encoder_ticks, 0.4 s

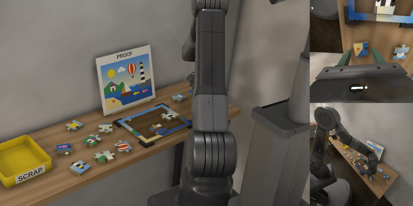R joints 29 46 82 0 51 -136, 490 -313 42, 0 1 -100, 96 29 0, 64. Torso joints 418. Base. Camera -574 586 822, 73 -47 -49, -51 -86 5
2378,2577,2983,2051,2633,498,64,418,0,0,2048

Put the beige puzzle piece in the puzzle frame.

2382,2587,2984,2048,2621,492,64,418,0,0,2048
